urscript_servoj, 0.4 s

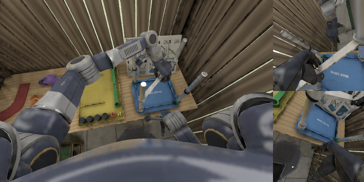R joints -14 -44 -11 133 -20 -81 36, 167 -170 926, -40 2 -92, 88 -26 -39, 96, tips 15 -12 123, 21 106 124, 4 106 125, -13 107 122, -28 104 102. L joints -13 71 -73 49 100 -78 -83, 420 -184 1038, 7 -6 -100, 72 69 1, 27, tips 15 -24 125, 21 -67 126, 4 -66 125, -12 -64 121, -28 -62 109. Torso joints 725. Base. Head -6 64. Camera 94 -8 1565, 43 -5 -90, -11 -99 0
servoj([-0.2391, -0.7710, -0.1960, 2.3256, -0.3528, -1.4168, 0.6349]) # right
rq_move(0) # right
set_thumb([0.015, -0.012, 0.123]) # right
set_index([0.021, 0.106, 0.124]) # right
set_middle([0.004, 0.106, 0.125]) # right
set_ring([-0.013, 0.107, 0.122]) # right
set_little([-0.028, 0.104, 0.102]) # right
servoj([-0.2313, 1.2349, -1.2737, 0.8519, 1.7405, -1.3564, -1.4474]) # left
rq_move(183) # left
set_thumb([0.015, -0.024, 0.125]) # left
set_index([0.021, -0.067, 0.126]) # left
set_middle([0.004, -0.066, 0.125]) # left
set_ring([-0.012, -0.064, 0.121]) # left
set_little([-0.028, -0.062, 0.109]) # left
set_torso([0.725])
set_base([0.000, 0.000, 0.0000])
set_head([-0.1083, 1.1165])

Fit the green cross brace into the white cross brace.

servoj([-0.2393, -0.7723, -0.1961, 2.3259, -0.3531, -1.4157, 0.6354]) # right
servoj([-0.2302, 1.2538, -1.2626, 0.8635, 1.7432, -1.3739, -1.4271]) # left
rq_move(177) # left
set_index([0.021, -0.069, 0.126]) # left
set_middle([0.004, -0.068, 0.125]) # left
set_ring([-0.012, -0.069, 0.122]) # left
set_little([-0.028, -0.070, 0.109]) # left
set_head([-0.1060, 1.1136])
